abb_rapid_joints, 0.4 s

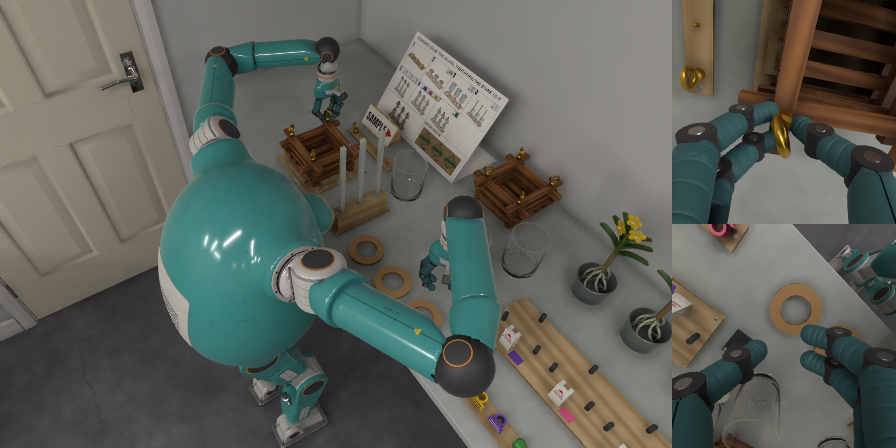R joints 95 102 -68 134 112 -89 -80, 305 -313 206, -1 -1 -100, -70 71 0, 25, tips 0 -22 146, 12 21 147, -12 20 146. L joints 59 83 -40 101 -88 96 -139, 439 394 125, -1 0 -100, -99 -13 1, 4, tips 0 13 145, 12 -12 146, -12 -5 146. Torso joints 475. Base. Camera -232 -705 1178, 34 53 -78, 85 -53 1
T_ROB_R: MoveAbsJ [95.0,102.0,-68.2,133.9,111.6,-89.4,-80.3], vmax, fine, tool0;
T_ROB_R: g_MoveTo 25.5;
T_ROB_R: Set_thumb [0.0,-21.9,145.7];
T_ROB_R: Set_index [11.5,21.0,146.7];
T_ROB_R: Set_middle [-11.5,20.4,146.2];
T_ROB_L: MoveAbsJ [59.2,82.7,-40.3,101.5,-88.4,95.8,-139.5], vmax, fine, tool0;
T_ROB_L: g_MoveTo 4.5;
T_ROB_L: Set_thumb [0.0,13.3,145.2];
T_ROB_L: Set_index [11.5,-12.1,146.1];
T_ROB_L: Set_middle [-11.5,-4.6,145.9];
Set_torso [474.9];
Set_base [0.0,0.0,0.0];

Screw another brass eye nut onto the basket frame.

T_ROB_R: g_MoveTo 25.2;
T_ROB_R: Set_thumb [0.0,-21.3,145.7];
T_ROB_R: Set_index [11.5,20.5,146.6];
T_ROB_R: Set_middle [-11.5,20.5,146.2];
T_ROB_L: MoveAbsJ [59.3,82.4,-40.2,101.3,-88.9,96.1,-162.7], vmax, fine, tool0;
T_ROB_L: g_MoveTo 0.0;
T_ROB_L: Set_thumb [0.0,7.2,142.2];
T_ROB_L: Set_index [11.5,-5.1,143.1];
T_ROB_L: Set_middle [-11.5,-3.8,146.0];
